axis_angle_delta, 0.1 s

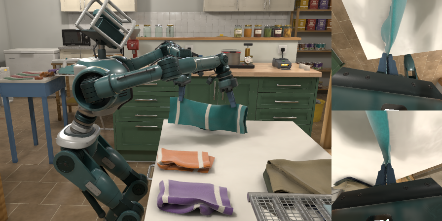R 635 -47 953, 33 -15 -93, 39 92 -1, 4. L 398 56 954, -5 2 -100, -39 -92 0, 4. Base. Camera 393 -1391 1312, -5 96 -28, 100 5 0

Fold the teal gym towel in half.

right position: 0.5 1.6 -0.1; rotation: 0.00 0.00 1.00 6.8; gripper: 0.2
left position: -0.5 -1.1 -0.1; rotation: 0.00 0.00 1.00 6.6; gripper: 0.2
base: 0.0 0.0 0.0
